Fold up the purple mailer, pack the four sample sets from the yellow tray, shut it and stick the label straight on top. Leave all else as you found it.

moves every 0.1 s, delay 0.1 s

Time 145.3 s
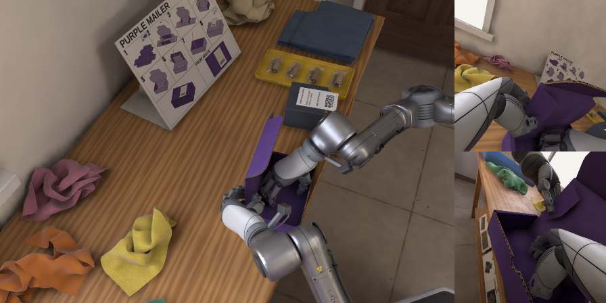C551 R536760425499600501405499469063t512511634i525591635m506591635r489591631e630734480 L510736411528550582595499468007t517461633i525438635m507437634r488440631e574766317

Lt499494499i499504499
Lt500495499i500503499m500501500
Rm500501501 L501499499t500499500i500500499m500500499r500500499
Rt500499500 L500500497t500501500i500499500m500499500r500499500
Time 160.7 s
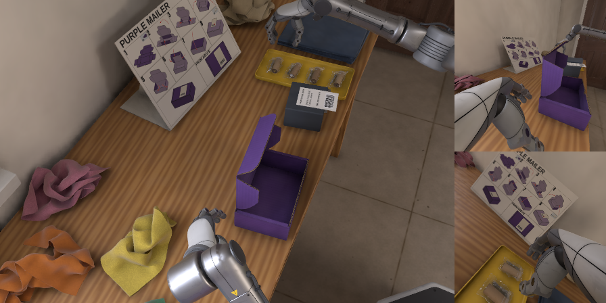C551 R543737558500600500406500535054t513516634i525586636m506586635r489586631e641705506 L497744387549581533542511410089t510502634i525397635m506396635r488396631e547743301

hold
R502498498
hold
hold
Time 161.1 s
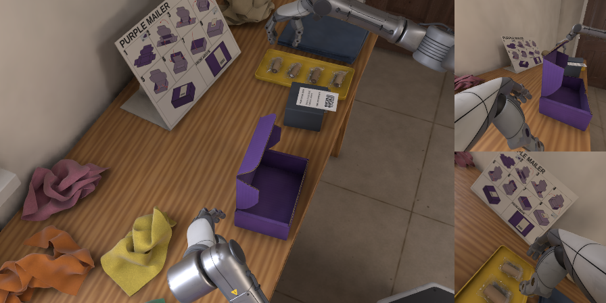C551 R543738558500600500406500535054t513516634i525586636m506586635r489586631e641706506 L497744387548581533542511410089t510502634i525397635m506396635r488396631e547743301

hold
R495508497500498500500t501503500i500497500m500498500r500498500
R491517496500495500500t500502500i500499500m500500501r500495500
R488523495500494500500t500506500i500497500m500499500r500496500
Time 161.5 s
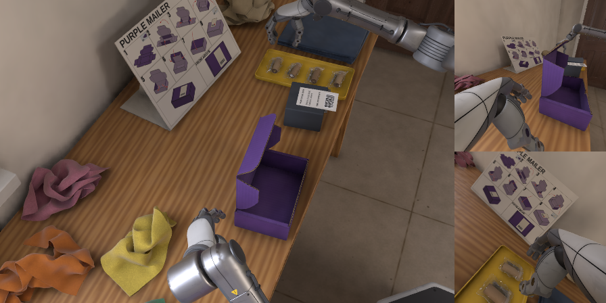C551 R542738558500600500406500534053t513516634i525585636m506585635r489586631e640706506 L497744387548581533542511410089t510502634i525397635m506396635r488396631e547743301

R489523496500494501500t500501500m500499500r500499500
R493525497500496501500t500501500i500499500r500499500
R499527498t500506499i500496500m500497500
R502526499t500501500i500498500m500499500
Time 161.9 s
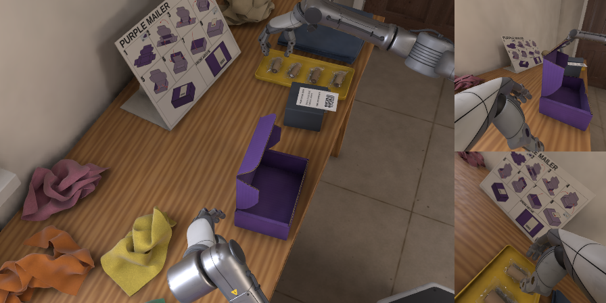C551 R537749556500600500403500526048t513519634i525583636m506584635r489582631e635709503 L497744387548581533542511410089t510502634i525397635m506396635r488396631e547743301

R501522499t500502500i500498500m500499500
R501517499t500497500i500501500m500499500
R501510499
R501505498
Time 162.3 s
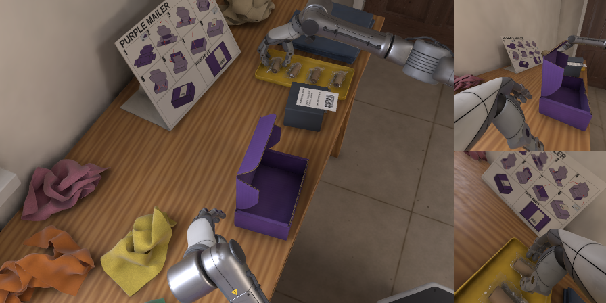C551 R537759557500600500403500526043t514522634i525580636m506582635r489582631e634713501 L497744387548581533542511410089t510502634i525397635m506396635r488396631e547743301

hold
hold
Rt500501500i500498500m500498500r500498500
Rt501505500i500495500m500495500r500495500
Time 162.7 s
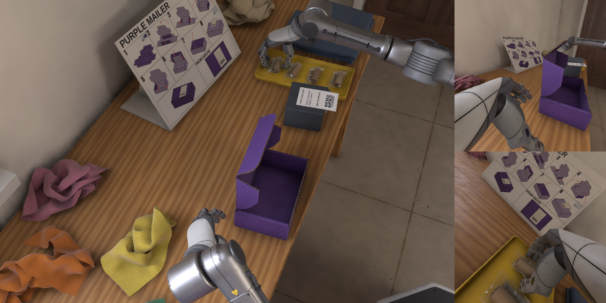C551 R537760556500600500403500526045t514520634i525581636m506581635r489581631e634714501 L497744387548581533542511410089t510502634i525397635m506396635r488396631e547743301

hold
Ri500494500m500495500r500495500
Rt501503500i500494500m500495500r500495500
Rt501503500i500494500m500495500r500495500
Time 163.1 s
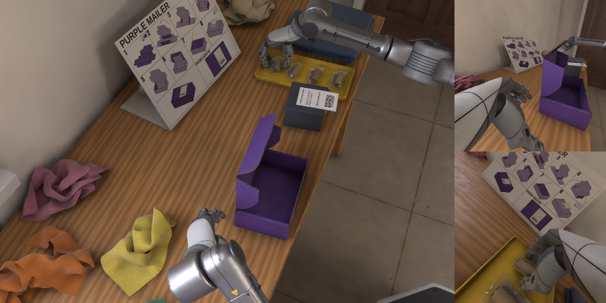C551 R537760556499600500403500526035t514524634i525576636m506575635r489575631e634714501 L497744387548581533542511410089t510502634i525397635m506396635r488396631e547743301

Rt500499500i500494500m500495500r500495500
Rt500502499i500497499m500499499r500495500
R502500499t501509498i499496498m500499499
Rt501515497i499495498m500499499r500499500
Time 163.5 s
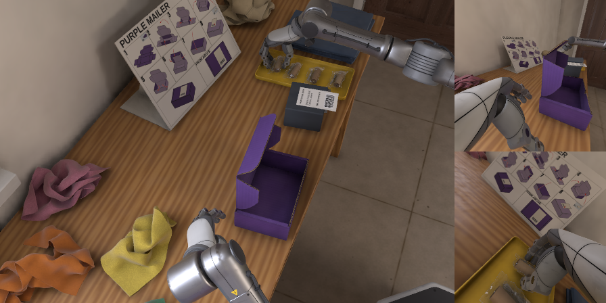C551 R537760556499600500403499526032t514524634i525572636m506572635r489569631e634714501 L497744387548581533542511410089t510502634i525397635m506396635r488396631e547743301

Rt501515497i499494498m500498499r500498499
Rt501513498i499493499m500497499r500497499
Rt500512498i499492498m500496499
Rt500512498
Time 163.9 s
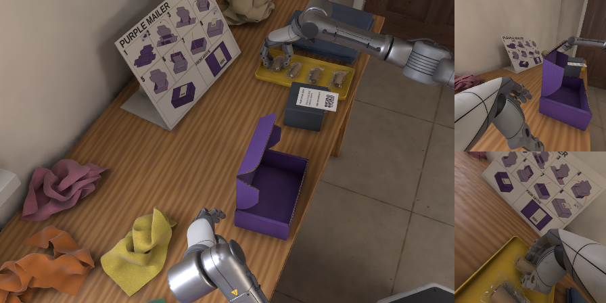C551 R537760556500600500403500526030t515527634i525573635m506573635r489570631e634714501 L497744387548581533542511410089t510502634i525397635m506396635r488396631e547743301

Rt500512497
Rt500513497
Rt500513497
R501499499t500513497
Rt500513497
Rt500513497
Rt500513497
Rt500513497
Rt500513497
Rt500513497
Rt500513497
Rt500513497
Rt500513497
Rt500513497m500497499
Rt500513497
Rt499513497
R502498498t499513497
Rt499513497
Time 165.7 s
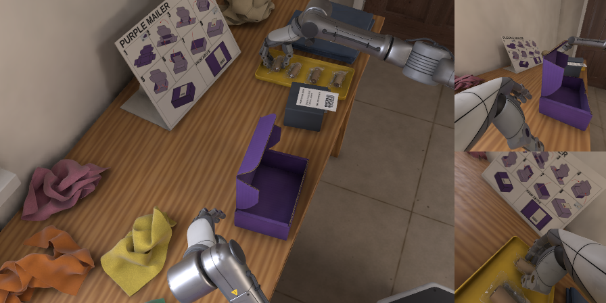C551 R537760557500600500403500526030t515526634i524572635m507572635r489570631e634714501 L497744387548581533542511410089t510502634i525397635m506396635r488396631e547743301

Rt499513497
Rt499513497
Rt499513497
Rt499513497r500496499
Rt499513497i500493499
Rt499513497
Rt499513497
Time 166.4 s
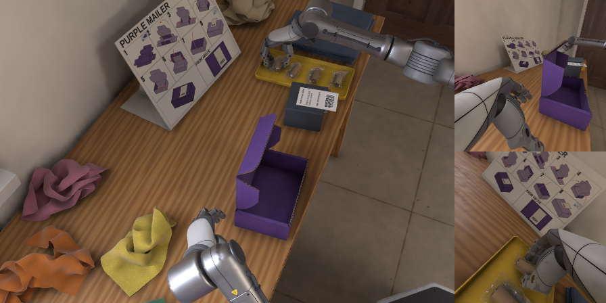C551 R538760556500600500403500526030t515526634i525572636m507572635r489569631e634714501 L497744387548581533542511410089t510502634i525397635m506396635r488396631e547743301

Rt499513497
Rt499513497
Rt499513497
Rt499513497
R501498498t499513497
Rt499513497
Rt499513497
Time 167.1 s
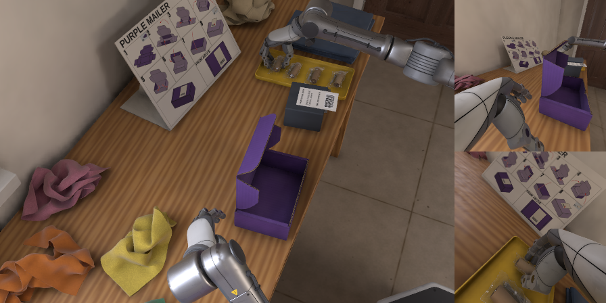C551 R537760556500600500403500526029t515527634i525572636m507572635r489569631e634714501 L497744387548581533542511410089t510502634i525397635m506396635r488396631e547743301

Rt499512497i499493498
Rt498512497
R502489499t498512497
R502471499t498512497e497484504
R502457496t499513497i499491498m500496499
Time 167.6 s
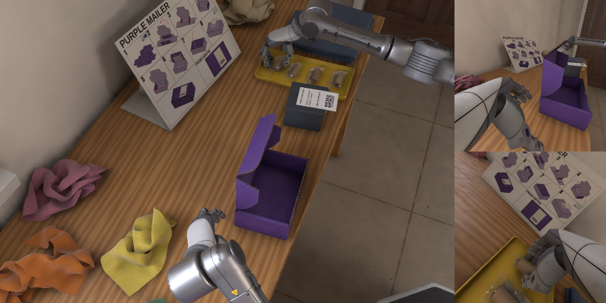C551 R538759556500600500403500526029t515527634i525572636m507572635r489568631e635713502 L497744387548581533542511410089t510502634i525397635m506396635r488396631e547743301

R503454491t498513497
R506464480t498513497
R509477467500501501500t498513497
R512488455500501502500t498513497
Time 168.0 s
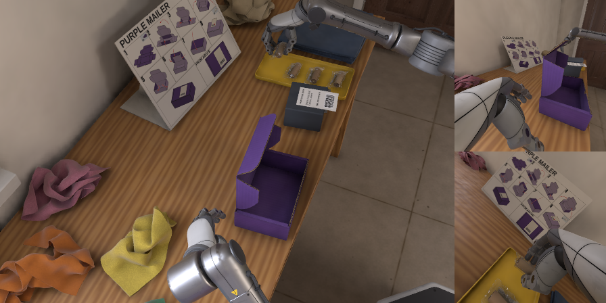C551 R538742553499600500403499526029t515527633i525572636m507572635r489568631e639708505 L497744387548581533542511410089t510502634i525397635m506396635r488396631e547743301

R514493448500501502500t498513497
R514495444500501502500t498513497
R514496443t498513497
R514495443499501501500t498513497
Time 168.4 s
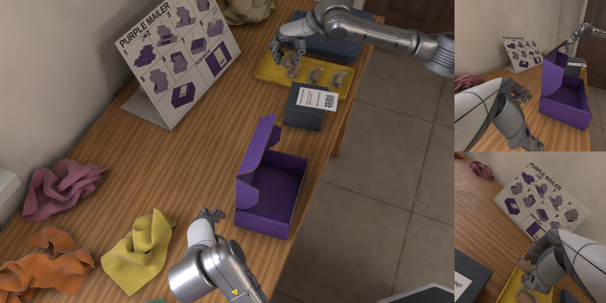C551 R543739533496600502404496528029t515527634i525572636m507572635r489568631e652714508 L497744387548581533542511410089t510502634i525397635m506396635r488396631e547743301

R515495443499501502500t498513497e513509501
R515495443500501502500t498513497
R514495443500501502500t498513497
R514495444t498513497
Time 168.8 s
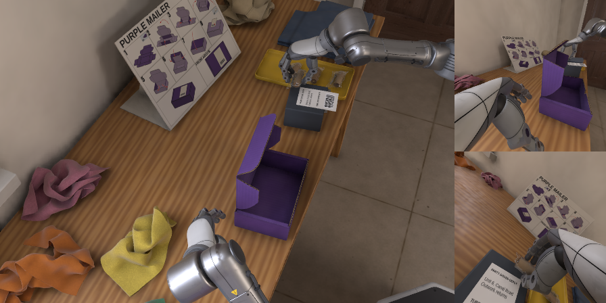C551 R548737510493600503405493530029t515527634i525572636m507572635r489568631e659719509 L497744387548581533542511410089t510502634i525397635m506396635r488396631e547743301

R514496443499501501500t498513497
R514496443499501501500t498513497
R514496443500501501500t498513497
R512495444500501501500t498513497
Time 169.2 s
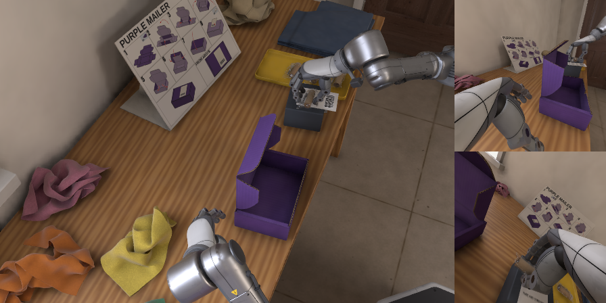C551 R554735487491600503406490531029t515527634i525572636m507572635r489568631e659723507 L497744387548581533542511410089t510502634i525397635m506396635r488396631e547743301

R508496443500501502500t498513497
R502497443500500502500t498513497
R495498444501500502500t498513497
R489499445501500503500t497513497
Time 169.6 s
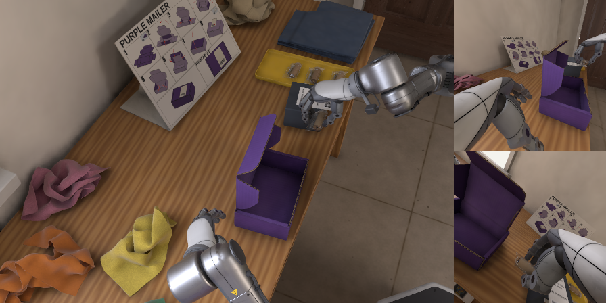C551 R556734465488599504406487533029t515527634i525572636m507572635r489568631e650727503 L497744387548581533542511410089t510502634i525397635m506396635r488396631e547743301

R485500445501500503500t497513497
R482501445501499503500t497513497
R481501446501499503500t497513497e456503468
R480502447501499504500t497513497e460502467
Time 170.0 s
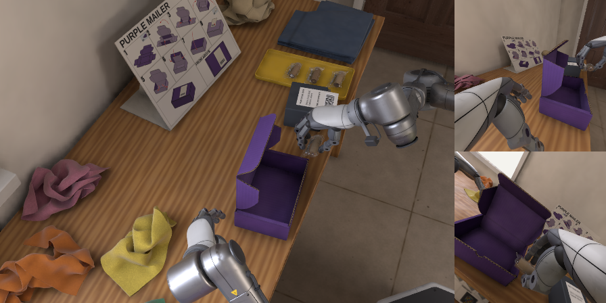C551 R550734443483598506407482533029t515527634i525572636m507572635r489568631e631731492 L497744387548581533542511410089t510502634i525397635m506396635r488396631e547743301

R479503450501500505500t497513497e464502466
R473507457501500507500t497513497e471504469
R465512467503500510500t497513497
R460518475504500513500t497513497
